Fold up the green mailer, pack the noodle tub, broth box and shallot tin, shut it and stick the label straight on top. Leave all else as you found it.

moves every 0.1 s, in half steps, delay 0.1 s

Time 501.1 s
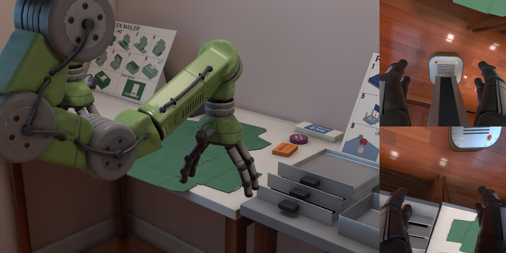C519 R515620511500600500411500545126t518426647i518574647m482574647r482426647e463581459 L433611547500600500589500455126t518574647i518426647m482426647r482574647e377576503

R499498498 L499500498
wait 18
R497494500 L497492500
R497480500e500482500 L497478500e500480500
R499464498e500466500 L499464498e500466500
R499456498e500458500 L499456498e500458500
R499462498e500462500 L499462498e500464500
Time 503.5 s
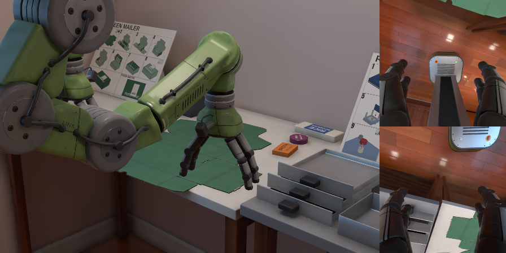C519 R515615511500600500411500545126t518426647i518574647m482574647r482426647e463577459 L433606547500600500589500455126t518574647i518426647m482426647r482574647e377572503

R499476498e500476500 L499476498e500476500
hold
hold
hold
hold
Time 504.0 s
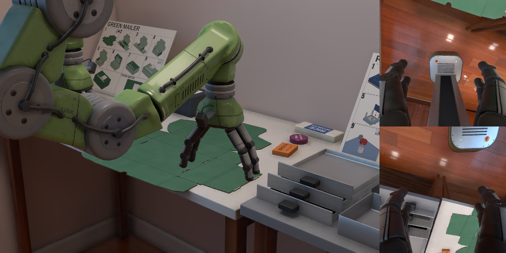C519 R515611511500600500411500545126t518426647i518574647m482574647r482426647e463572459 L434602547500600500589500455126t518574647i518426647m482426647r482574647e377567503

hold
R503504525505502496500t500505500i500495500m500495500r500505500 L504508522496468491500t500494500i500506500m500506500r500494500
R507512551511506495500t500511500i500489500m500489500r500511500 L508518546493438483500t500489500i500511500m500511500r500489500
R509516565513506493500t500511500i500489500m500489500r500511500 L510522559492424479500t500488500i500512500m500512500r500488500
R512514565513506493500t500509499i500489499m500489499r500511499e509520513 L510522559492424479500t500491500i500511500m500511500r500489500e504532522
R511514563514506492500t500507500i500489500m500489500r500511500e505502511 L511520556492424479500t500494500i500511500m500511500r500489500e499520516
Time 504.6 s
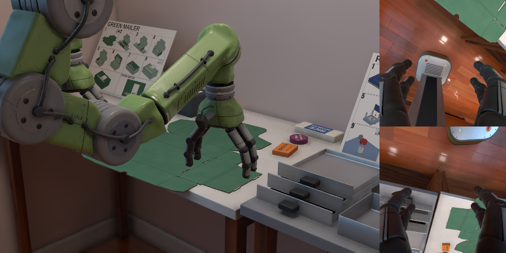C519 R517614521504600506412500548109t518437647i518562647m482562647r482438647e466576464 L436606556512599498599488496108t518562647i518438647m482438647r482562647e379576508

R508512563515506494500t500506500i500489500m500489500r500511500 L513518552494422477500t500495500i500504500m500504500r500496500
R507514561515506494500t500506500i500488500m500488500r500512500 L510520552494422477500t500495500i500504500m500504500r500496500
R510512562514506492500t500506500i500489499m500489499r500511499 L511520553492422479500t500499500i500501500m500501500r500499500
R511514563514506492500t500507500i500496500m500496500r500504500 L512522555492424479500t500495501i500517500m500517500r500483500
R511514563514506492500t500508500i500496499m500496499r500504499 L512522555492424479500t500501500i500501500m500501500r500499500
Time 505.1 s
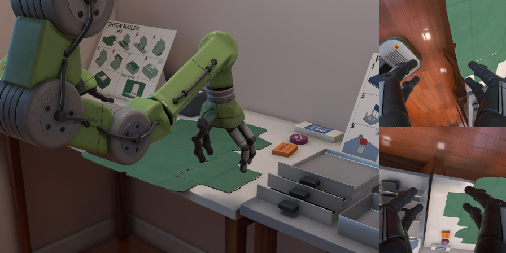C519 R521618538510598517415500553082t518447647i518546646m482546646r482454646e470579470 L440611571530595505574473562094t518556647i518446647m482446647r482554647e380586513

R511516563515508494500t500509499 L512520555492422479500t500498500i500501500m500501500r500499500
R510514562515508494500t500505501i500484498m500484498r500516498 L513520552493422480500t500498499i500494499m500494499r500506499
R509514560514506492500t500499500i500499499m500499499r500501499 L515520551495422479500
R510514562514506492500t500502500i500500499m500500499r500500499 L515520551494422477500
R511514563514506492500t500502498i500507500m500507500r500493500 L513520552492422479500
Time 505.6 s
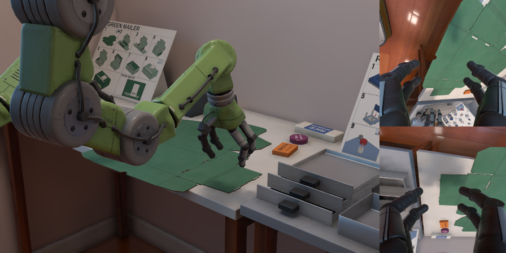C519 R524622555517595527418498558067t518455647i518538645m482538645r482462645e472582477 L444617586538590523510472595088t518552647i518448646m482448646r482552646e380592515

R511514563515506494500 L514522554492424479500
R510516562515506494500t500500499 L516522553493424480500
R510514562514506492500 L516522550493422480500
R510514562514506492500 L515520551495422479500
R510514562514506492500 L516522553495422479500
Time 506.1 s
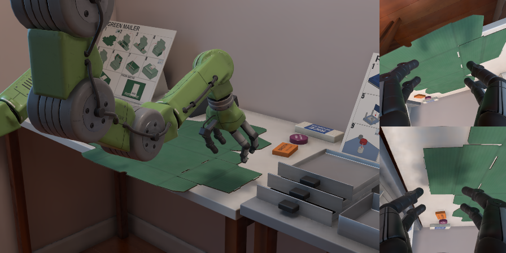C519 R528626573524590536421496562070t518457645i518543645m482543645r482457645e474583485 L448623601532586541441484579088t518552647i518448646m482448646r482552646e384593518

R510516562515506494500 L516520553492424479500
R509514557514506492500 L517520554492424479500
R504508536509504496500 L517520554493424480500
L515518548493428483500
L510510527496454488500
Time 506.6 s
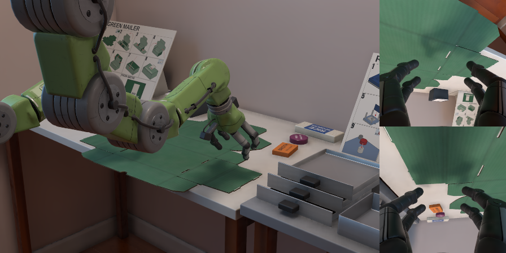C519 R530630586529585543424493565070t518457645i518543645m482543645r482457645e476582491 L452628617515585551403503523088t518552647i518448646m482448646r482552646e395588528

R499496498502500499500e501512502 L503502508499482496500e511490509
R499496498 Le501492502
hold
hold
hold
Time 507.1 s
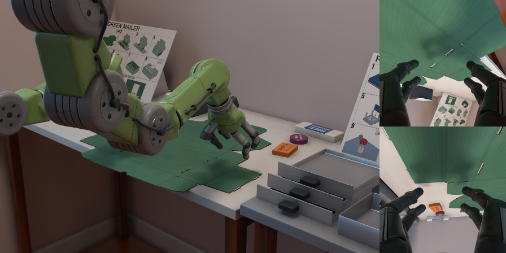C519 R530629586530585544424493565070t518457645i518543645m482543645r482457645e476583491 L453629619510585552401507509088t518552647i518448646m482448646r482552646e396587529

B503506496
B508515490
B514526482
B520536475
B525545469
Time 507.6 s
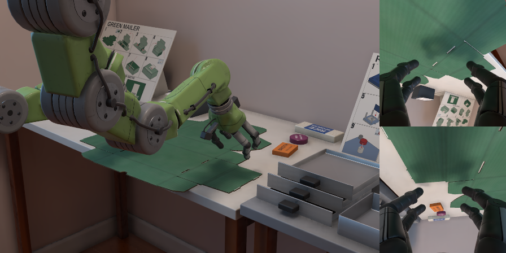C519 R531629587531585543426493567070t518457645i518543645m482543645r482457645e473583494 L455629622512585552401506512088t518552647i518448646m482448646r482552646e395587534

B529552465
B532556462
B533558460
B533558460
B532556461
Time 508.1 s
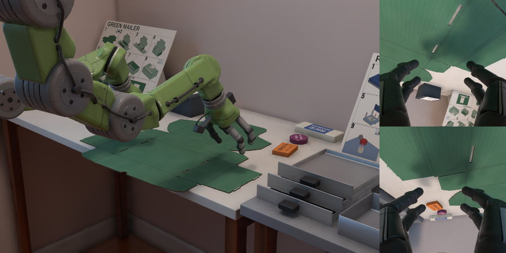C519 R530629597536585538435493576070t518457645i518543645m482543645r482457645e461583511 L459630641518585549403507524088t518552647i518448646m482448646r482552646e389587561

B530552464
B526546468
B521537474
B515528481
B509518488
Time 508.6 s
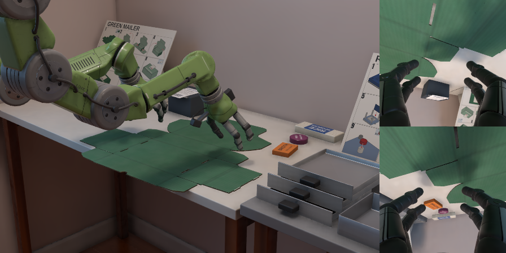C519 R530630606541585533445494583070t518457645i518543645m482543645r482457645e452583528 L466630659525585546407507536088t518552647i518448646m482448646r482552646e386587587

hold
hold
hold
hold
hold
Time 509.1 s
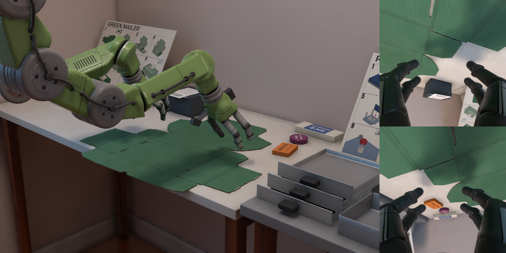C519 R531629605541585533447493584070t518457645i518543645m482543645r482457645e450583531 L467629660525585546408507538088t518552647i518448646m482448646r482552646e386587591

hold
hold
R497498498
hold
hold
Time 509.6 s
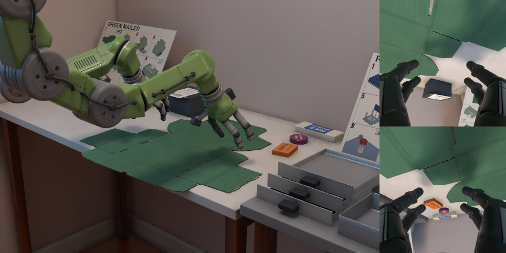C519 R531630606541585533447493584070t518457645i518543645m482543645r482457645e450583531 L467630661525585546408507538088t518552647i518448646m482448646r482552646e386587591

R498504499 L500504500
R506530499 L506530499
R510556500 L510556500
R508556499 L508554499
R503536500 L503534500
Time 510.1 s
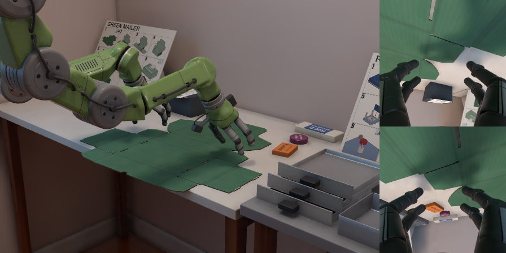C519 R532637606541585532447494584070t518457645i518543645m482543645r482457645e451584531 L469637661525585546408506538088t518552647i518448646m482448646r482552646e387587592

R498520499 L497520498
R497512498 L497512498
L497508498
Lt500501500
hold
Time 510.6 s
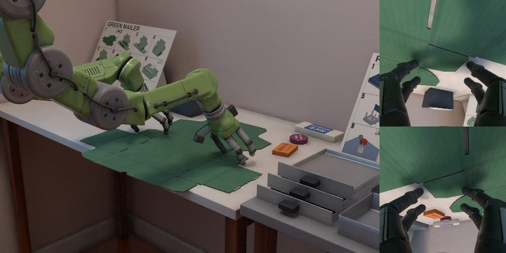C519 R533641606542585533447494584070t518457645i518543645m482543645r482457645e451584531 L469641660525585547408507538088t518551646i518448646m482448646r482552646e387587591

L497506500t501501500
R496506499
R490506497 L495506494
R483506492 L494508485
R475506484500502503500 L487508478498502499500
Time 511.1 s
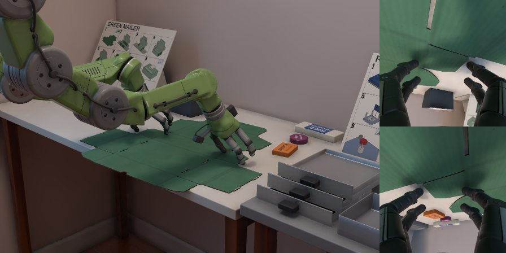C519 R532641606542585533447494584070t518457645i518543645m482543645r482457645e451585531 L469641660525585547408506538088t518552646i518448646m482448646r482552646e387587591

R470506473500504503500 L479508474t502500501
R464506461502504501500 L472508467498504499500
R459508454502506501500t501499501 L468508463498504499500
R457508450500506503500 L466508462498504499500
R458508453500506503500t502498501 L468510463497504498500
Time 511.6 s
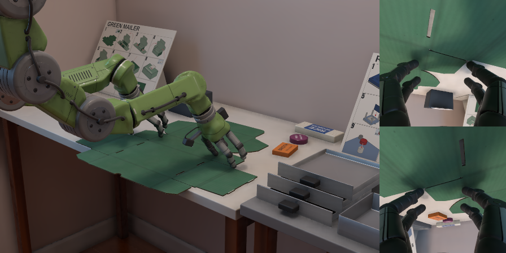C519 R525641599543584532449494586069t518458645i518543645m482543645r482457645e444589524 L465641654526585546409506541088t518552647i518448646m482448646r482552646e381591587

R463508457 L471510466497504498500
R470506467500504503500 L476506472
R485490484 L487492488
R498476496t501498500 L497476500498500499500
R504474501 L502474504
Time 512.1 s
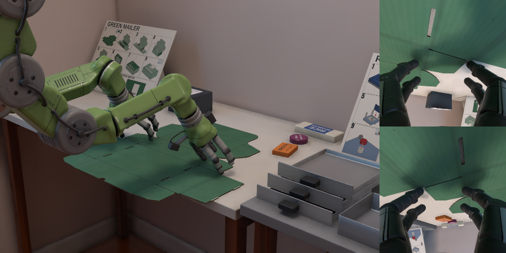C519 R517640590543585530452493587070t520457646i518543645m482543645r482457645e436592517 L459640647528585545410506544089t519552647i518448646m482448646r482552646e374594582

Rt499500499 Lt499500499
hold
hold
Rt499501500
hold
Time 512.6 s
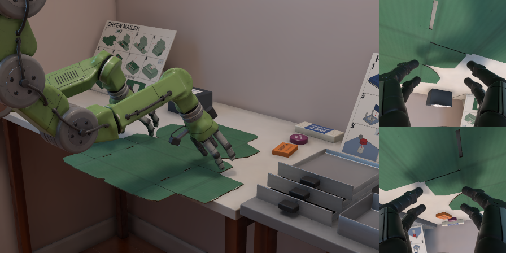C519 R518637590543585530452493587071t519456645i518543645m482543645r482457645e437592517 L459637648528585545410507544089t519552646i518448646m482448646r482552646e374594582

R480496490494486498500t500505494i500494493m500494493r500506493 L499498484494504505500
R448488469482458497500t500509489i500489486m500489486r500511486 L495496456486510512500
R423484452472436497500t500512487i500488487m500488487r500512487 L495492434478516519500
R414484448470430497500t500510491i500490492m500490492r500510492 L497492425476518522500
R416490452471428496500i500497497m500497497r500503497 L501494426474520525500
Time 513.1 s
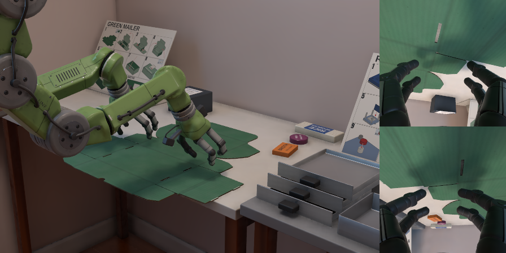C519 R507635584535589531427505568047t518468633i518531632m482531632r482469632e429592510 L459637638523592533414503550089t519552646i518448646m482448646r482552646e377592582

R420496457472428491500i500497499m500497499r500503499 L507500428471522526500
R424500461474428485500t500502500 L515508434467522528500
R428502463476428482500t500498504i500490497m500490497r500510497 L519524439464522531500
R429504464477428480500t500499501i500499500m500499500r500501500 L514530455469518524500
R431506465478430479500t500501498 L506528479
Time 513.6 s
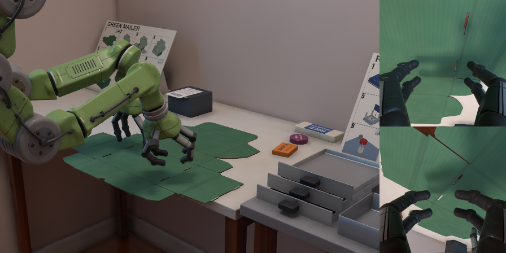C519 R487635573527592529404526507036t518471633i518524629m482524629r482476629e417591498 L461640620503600504425499566089t519552646i518448646m482448646r482552646e390584586

R424508465481430476500 L499522494
R414512465486432472500 L496518499
R402522467490436467500 L496520499500500500500
R393536469495438464500 L496526499i500500501m500500501r500500501
R414550478499454472500 L496528499r500499501
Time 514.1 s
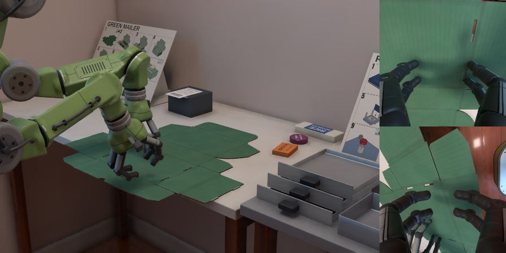C519 R464638564533589533428546448037t518473630i518526631m482526631r482474631e405587474 L462643618501600500426501568089t519553646i518448646m482448646r482553646e391584587

R457560490501476486500 Lt500499501
R500552510 L494530501
R524530528 Lr500498502
R528504533 Lt500498501m500498501
R521488526496502505500 Lt499497501i500498502
